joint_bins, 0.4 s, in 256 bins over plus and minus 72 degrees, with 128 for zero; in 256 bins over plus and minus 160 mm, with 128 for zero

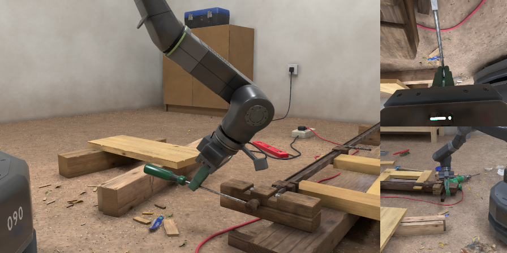R joints 73 95 31 25 82 -144, 265 -557 148, 28 51 -81, -87 49 0, 5. Torso joints 7. Camera -458 -500 405, 98 -6 -16, -7 -100 -1

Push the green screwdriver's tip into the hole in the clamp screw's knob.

129 131 121 127 132 129 1 128
